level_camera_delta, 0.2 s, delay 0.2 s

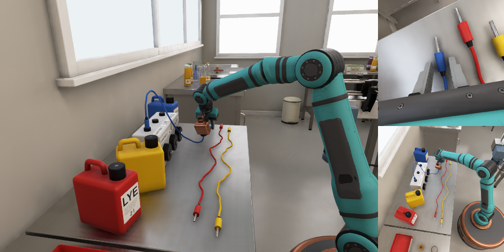R 103 474 1313, 16 90 41, 93 0 -37, 30. Camera 497, -1 34 94, 100 2 0

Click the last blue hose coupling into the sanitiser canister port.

R501507504500500500470
